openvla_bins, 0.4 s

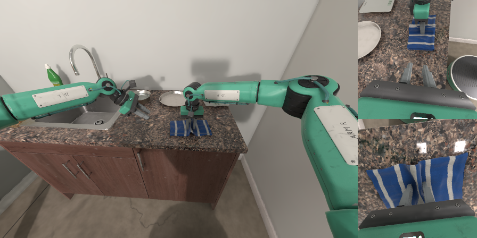R 66 42 699, 1 80 61, -100 2 -2, 26. L -159 -24 631, 66 48 57, 2 76 -65, 26. Camera 1381, 0 -80 -61

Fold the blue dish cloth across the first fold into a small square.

126 128 127 128 128 128 19 128 128 128 128 128 128 61
